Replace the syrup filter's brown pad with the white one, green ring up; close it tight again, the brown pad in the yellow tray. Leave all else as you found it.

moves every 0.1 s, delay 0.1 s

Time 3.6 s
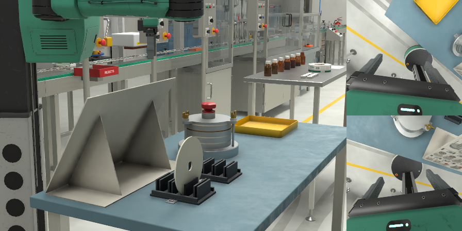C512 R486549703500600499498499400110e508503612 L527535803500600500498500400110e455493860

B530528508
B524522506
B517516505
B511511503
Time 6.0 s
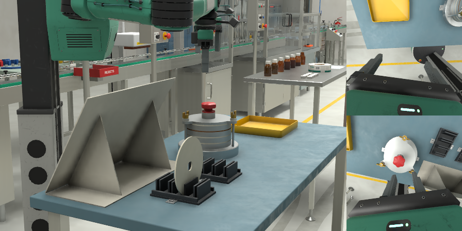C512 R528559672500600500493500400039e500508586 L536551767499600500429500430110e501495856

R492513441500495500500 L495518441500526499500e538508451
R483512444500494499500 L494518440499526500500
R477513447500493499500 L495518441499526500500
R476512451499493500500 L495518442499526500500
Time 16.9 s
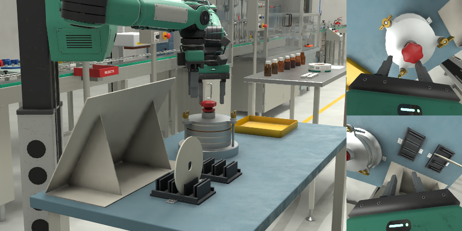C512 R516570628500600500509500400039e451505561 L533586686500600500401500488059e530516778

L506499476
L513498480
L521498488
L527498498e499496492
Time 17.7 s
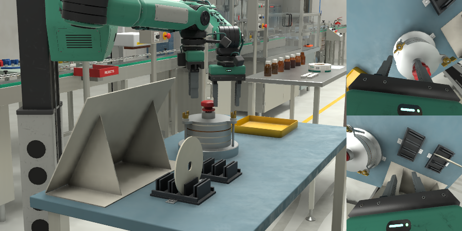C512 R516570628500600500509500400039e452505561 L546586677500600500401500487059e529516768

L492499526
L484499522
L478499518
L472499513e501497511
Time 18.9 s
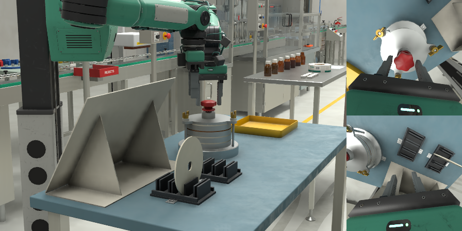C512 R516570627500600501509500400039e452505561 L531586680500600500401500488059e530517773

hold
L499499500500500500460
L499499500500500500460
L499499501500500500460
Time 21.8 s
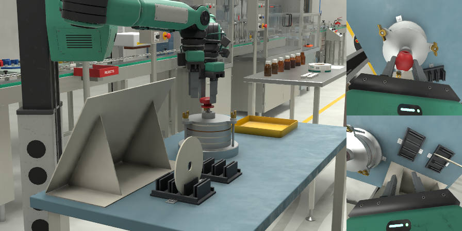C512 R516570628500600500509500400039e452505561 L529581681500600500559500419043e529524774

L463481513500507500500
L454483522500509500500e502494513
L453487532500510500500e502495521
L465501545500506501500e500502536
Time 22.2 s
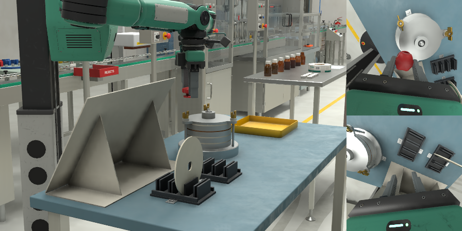C512 R516570628500600501509500400039e452505561 L514575688501600500550499413043e529522779

L479516555501502501500
L489525561
L494528562
L496528559
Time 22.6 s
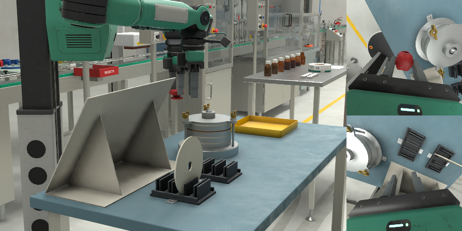C512 R516570628500600500509500400039e452505561 L506583712501600500547499411043e528525799

L496528554500501500500e481508555
L497528540500503500500e484505540
L499527524500508500500
L502525506501525500500
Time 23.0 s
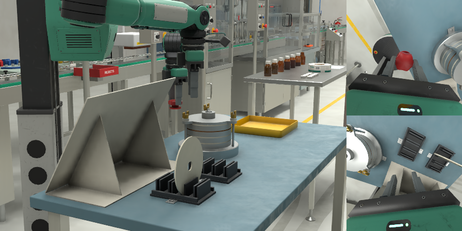C512 R516570628500600500509500400039e451505561 L504597733500600500541499409043e519530824

L503524493501542500500
L504523482500549500500e511496475
L505523474499550500500e513496466
L505523469500551500500e513498460
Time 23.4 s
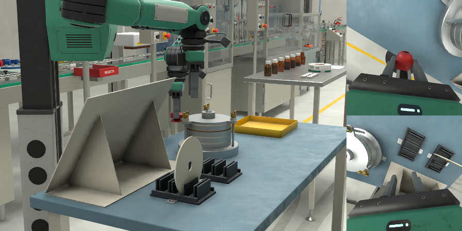C512 R516570628500600500509500400039e451505561 L506607727500600500481500402043e521529818

L504523468500549500500e511500458
L503520475499539500500e507500466
L502517484499527499500
L501514492499514499500
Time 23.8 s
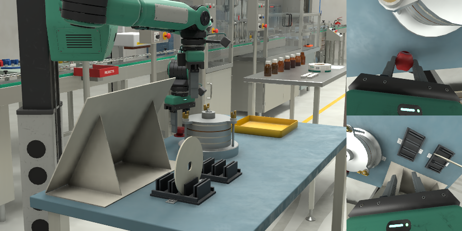C512 R516570628500600500509500400039e452505561 L509617715500600501425500434043e526529801

L500512498
L499507501500501500500
hold
L499500500
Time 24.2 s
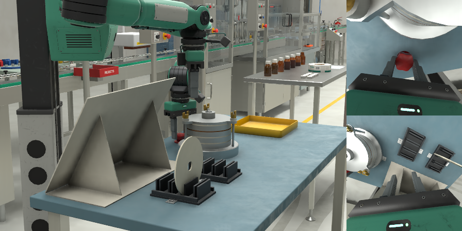C512 R516570628500600500509500400039e452505561 L509621713500600500420500440043e526531797

hold
hold
hold
L499500501500500500516
hold
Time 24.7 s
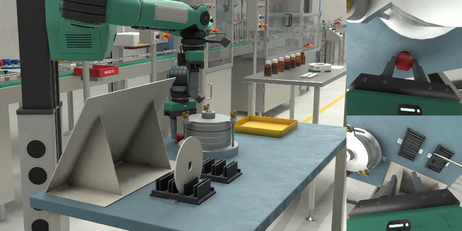C512 R516570628500600500509500400039e452505561 L509621713500600500420500440043e526531797

hold
hold
R504499505 L499493501
R512501511 L499483501
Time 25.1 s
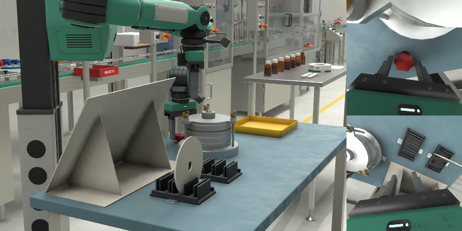C512 R516570628500600500509500400039e452505561 L509622713500600500420500440059e526531797

R523504518 L501470504500505500500
R535507526 L503457509500514500500e507467510
R542508534 L506447514500525500500e507455514
R545509539 L508441519500535500500e504449521
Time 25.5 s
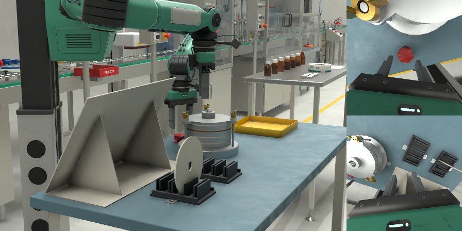C512 R526572635500600500509500400039e466508565 L510609715500600500414500449059e528523800

R533510541 L513445520500539500500e500452522
R510511541 L520457517500537500500e498461520
R484511537 L524472511500528500500
R461510533500499500500 L523487505500517500500
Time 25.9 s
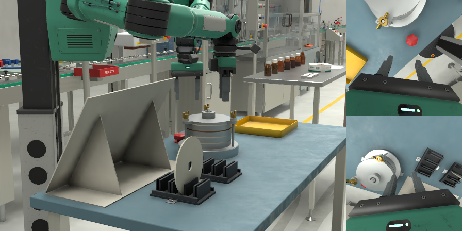C512 R539578654500600500509500400039e488514577 L518585723501600500400501507059e528500811

R451510529 L516497502500509500500
R451509526
R458507521
R469504515
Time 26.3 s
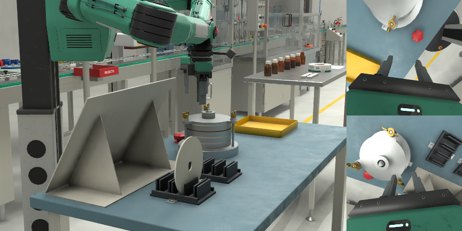C512 R519582666500600500510500400039e489519579 L523583724500600500402500518059e528499812

R482502509500500500500
R493501504 L500500501
R497500502
L499499501
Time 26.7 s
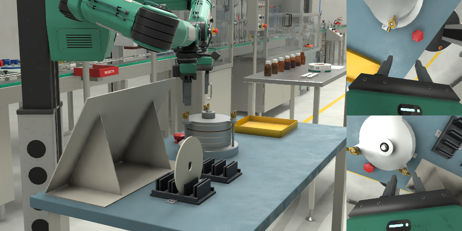C512 R512583669500600500510500400039e490520580 L523583724500600500402500518059e528499812

hold
hold
R495502507
R491506513
R487509518
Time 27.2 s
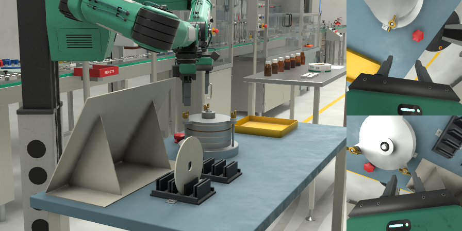C512 R511584671500600500510500400039e492522582 L523583724500600500402500518059e528499812

R486510520e515509515
R489512515
R493512506
R496508492
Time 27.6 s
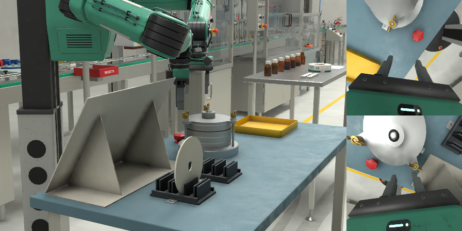C512 R507589677500600500510500400039e496525586 L524583724500600500402500518059e528499812

R499502480
R508499482
R518498491
R527498497
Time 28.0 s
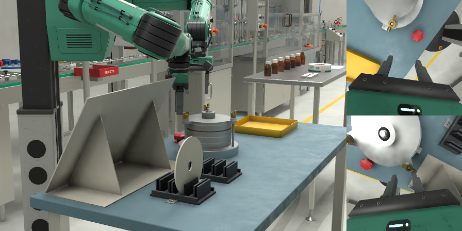C512 R506591673499600501510501400036e491524581 L523583724501600500402501518059e528499812

R533498503
R523499514
R505499524
R488498521 L497498502500500500500
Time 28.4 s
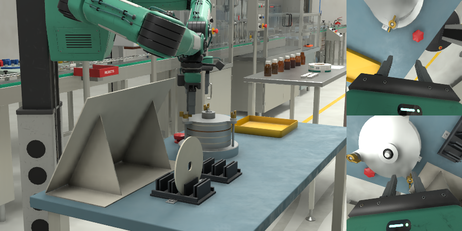C512 R517591675499600500509500400040e497525587 L524584723500600500402500518059e528499812

R476497513
R472498503
R475499495
R485500484 L499500500
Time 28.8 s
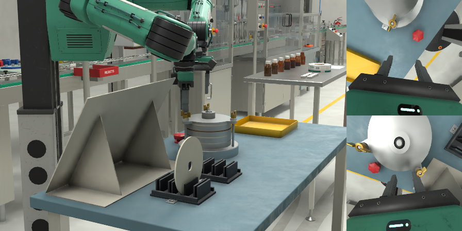C512 R509590679500600500510500400039e498527588 L524583724500600500402500518059e528499812

R497500477
R509499481
R519499489
R524499498e507494504
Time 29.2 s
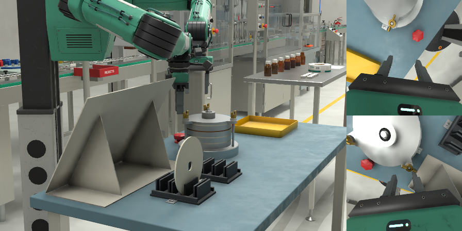C512 R508590672500600501510501400038e491524581 L523583724500600500402500518059e528499812

R524499507
R514499518
R501499525
R488498521
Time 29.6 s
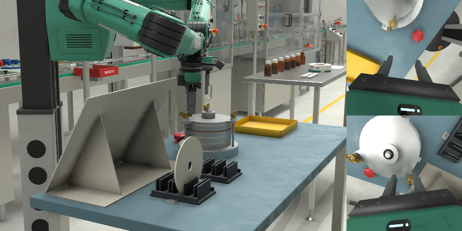C512 R516591675499600500509500400040e498524587 L524583724500600500402500518059e528499812

R478498512
R474499502
R475499494
R484499483
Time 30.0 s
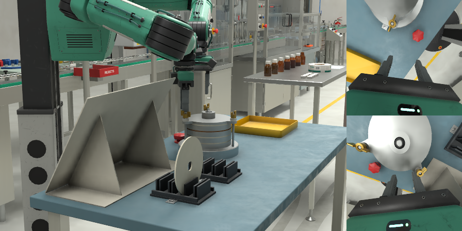C512 R508590679500600500510500400039e497526587 L524583724500600500402500518059e528499812

R497500477
R509500481
R519499489
R524499499
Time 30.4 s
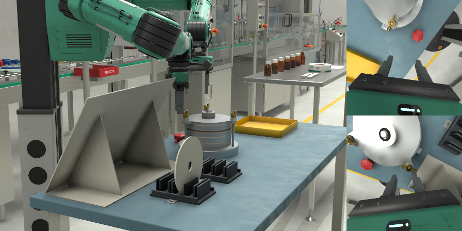C512 R507590672500600501510501400039e491524581 L523583724500600500402500518059e528499812

R524499508
R514498518
R501498525
R488499520e514504514
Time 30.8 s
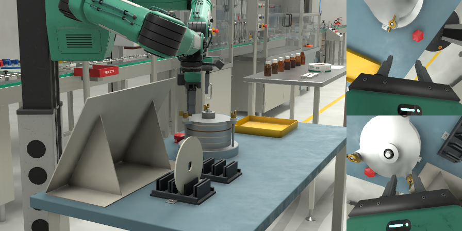C512 R516590676499600500509500400040e497525587 L524583724500600500402500518059e528499812

R478499512
R474498502
R475499494
R484500483
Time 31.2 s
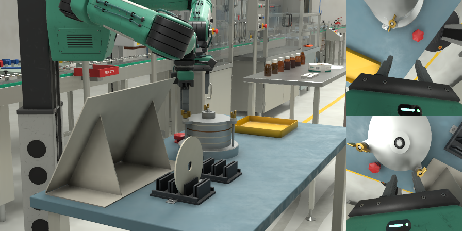C512 R509590679500600500510500400039e498525588 L524583724500600500402500518059e528499812

R497499477
R510499481
R520499490
R524499500
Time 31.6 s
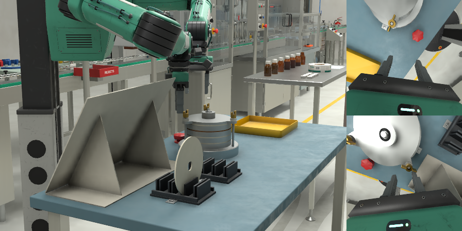C512 R508590671500600501510501400038e491523581 L523583724500600500402500518059e528499812

R524499508
R513499518
R501499524
R488498520
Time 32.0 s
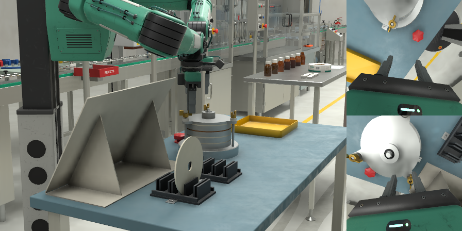C512 R516590675500600500510500400040e496524585 L524583724500600500402500518059e528499812

R478498512
R473499502
R475499493e491498491
R485499483e484493483
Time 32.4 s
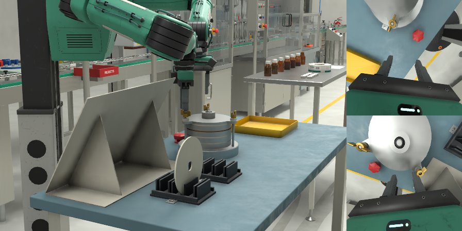C512 R509590679500600500510500400039e498526588 L524583724500600500402500518059e528499812

R497499477e480491481
R510499482
R518499490
R514499495
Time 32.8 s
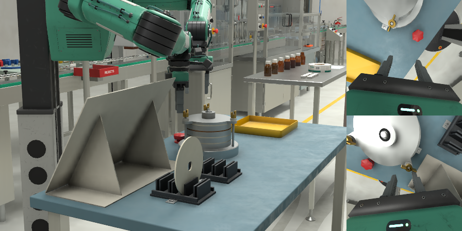C512 R508590672500600500510500400039e491523581 L523583724500600500402500518059e528499812

R505500495
R499499496
R498499499
hold
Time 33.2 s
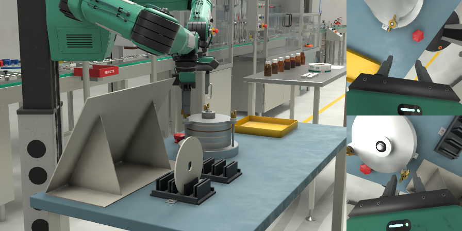C512 R511590669500600500510500400039e490522580 L524583724500600500402500518059e528499812

hold
R499499501500500500461
hold
hold
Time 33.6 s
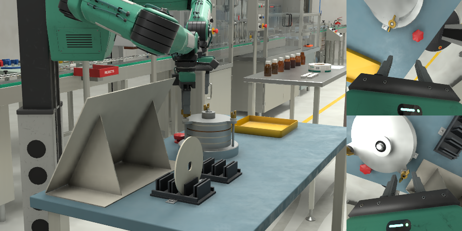C512 R511590669500600500510500400029e490522580 L524583724500600500402500518059e528499812

hold
hold
hold
R499498501
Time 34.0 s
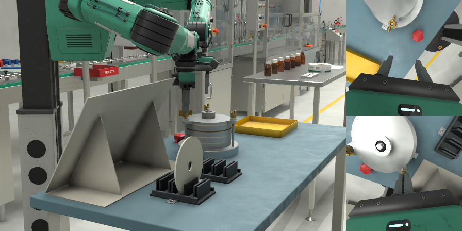C512 R511590669500600500510500400003e490522580 L523583724500600500402500518059e528499812

R499496501
hold
hold
hold
R503490504500503500500
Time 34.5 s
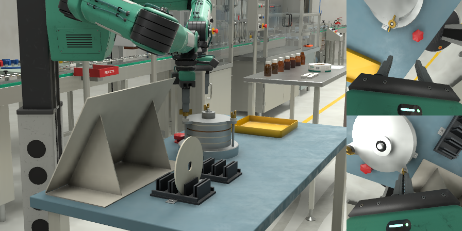C512 R511589669500600500510500400003e490521580 L523583724500600500402500518059e528499812

R508480507500508500500
R515475509500514500500
R519477506500519500500
R518486490499517500500
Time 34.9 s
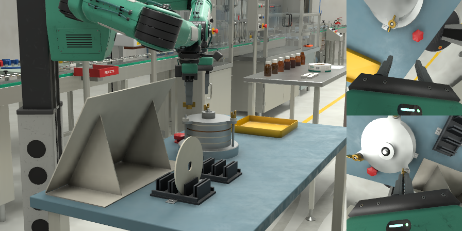C512 R517581672500600501494500400003e494519582 L523583724500600500402500518059e528499812

R515497472500512500500
R515508455500511499500
R517517447500513499500
R519528454500518500500
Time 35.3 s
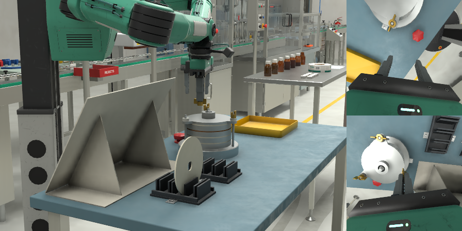C512 R524582657500600500473500404003e481517573 L523583724500600500402500518059e528499812

R522538467499523500500e491506496
R524546481499526499500
R524549491499526499500
R521548496500524499500
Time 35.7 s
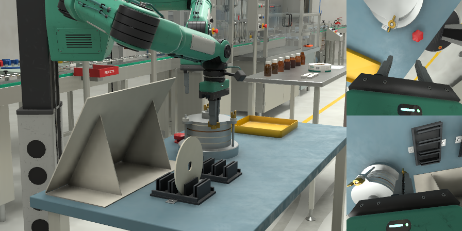C512 R535600644499600500441500420003e480522574 L524583724500600500402500518059e528499812

R518544497500522499500
R513534498500516499500
R508524500500510499500
R503517502
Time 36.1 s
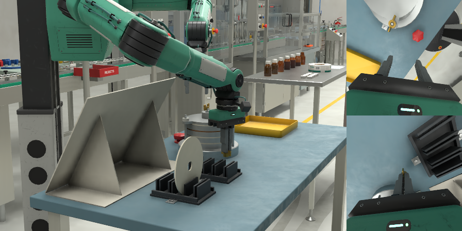C512 R542616642500600500421500438003e483528577 L524583724500600500402500518059e528499812

R500513502
R500507501
hold
hold
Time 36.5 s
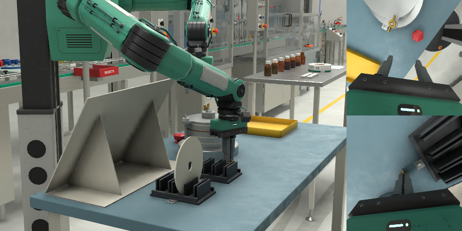C512 R543622642500600500419500442003e484531579 L523583724500600500402500518059e528499812

hold
R499501501500501500536 L499499501500500500481
L499499501
R499500502
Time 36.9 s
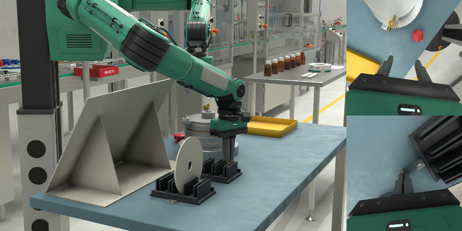C512 R543622642500600500418500442014e484531579 L523583724500600500402500518046e528499812

hold
R499492502 L499499499
R499482501 L501499496
R504470503500503500500 L502500491
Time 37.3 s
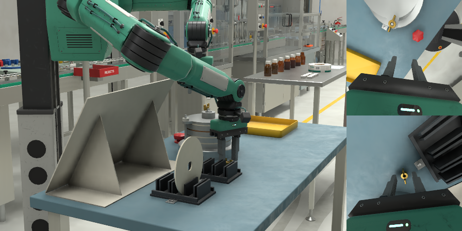C512 R543622642500600500418500442039e484531579 L524583724500600500402500518040e528499812

R512458507500509500500e510486502 L503500487
R521449512500515500500e517483506 L505499483
R529445516500521500500 L507499480
R528448522500525501500 L507499478
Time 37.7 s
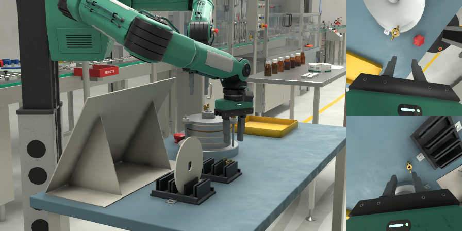C512 R549604645500600501412501453039e487525579 L526583718500600500402500518040e529500806

R520454530500528501500 L507499477
R504466538500528500500 L506499479
R487481543499526499500 L505499483
R479493539499520500500 L503499488e502499486
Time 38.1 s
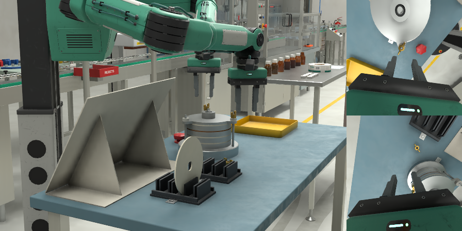C512 R557585657500600501400500493039e497521586 L529583707500600500402500518040e531502796

R481499528500513500500 L501499491e501498489
R487501516500508500500 L501499495e501500494
L500499498e500502498
R498500502
